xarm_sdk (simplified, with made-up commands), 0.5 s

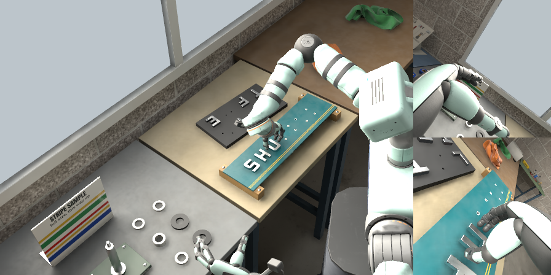R 411 -270 61, 0 0 -100, -48 -88 0, 41, tips 12 13 104, 18 66 105, 3 67 105. L 435 331 370, 28 -95 -16, -96 -28 -3, 81, tips 13 10 103, 18 -89 104, 3 -89 105. Base. Camera 266 885 1292, 22 -66 -72, -97 -24 -7
right.set_servo_cartesian([411.1, -269.9, 60.7, -180.0, 0.3, -28.8])
right.set_gripper_position(434)
right.move_thumb(12.0, 12.7, 104.3)
right.move_index(17.7, 66.2, 105.2)
right.move_middle(2.9, 66.7, 105.2)
left.set_servo_cartesian([434.6, 330.5, 370.4, -167.8, -80.6, -85.9])
left.set_gripper_position(850)
left.move_thumb(12.7, 10.3, 103.3)
left.move_index(17.8, -89.0, 104.3)
left.move_middle(3.4, -89.5, 105.3)
base.move(0.0, 0.0, 0.0)

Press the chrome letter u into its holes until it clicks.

right.set_servo_cartesian([410.6, -269.8, 70.8, -180.0, 0.3, -28.8])
right.set_gripper_position(260)
right.move_thumb(12.9, 22.1, 104.3)
right.move_index(17.7, 57.2, 104.8)
right.move_middle(3.6, 59.1, 104.8)
left.set_servo_cartesian([434.5, 330.7, 370.3, -167.8, -80.6, -85.9])
base.move(0.0, 0.1, 0.0)
